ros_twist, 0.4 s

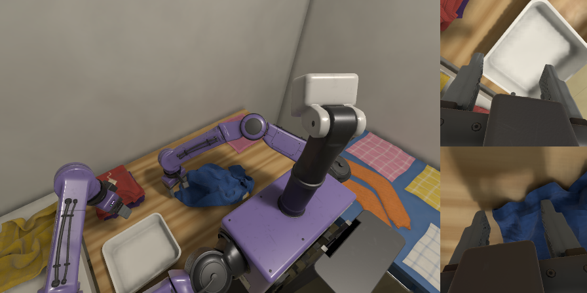R 476 142 34, -1 0 -100, 26 -96 0, 63. L 395 371 240, 8 -15 -99, -87 -50 1, 69. Base. Camera -42 302 865, 54 -42 -73, -60 -80 1

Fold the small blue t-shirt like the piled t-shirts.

right_twist: {linear: {x: 0.000, y: 0.001, z: -0.035}, angular: {x: 0.00, y: 0.00, z: 0.00}}
right_gripper: {position: 0.063}
left_twist: {linear: {x: 0.000, y: 0.000, z: 0.000}, angular: {x: 0.00, y: 0.00, z: 0.00}}
left_gripper: {position: 0.069}
cmd_vel: {linear: {x: 0.000, y: 0.000}, angular: {z: 0.000}}
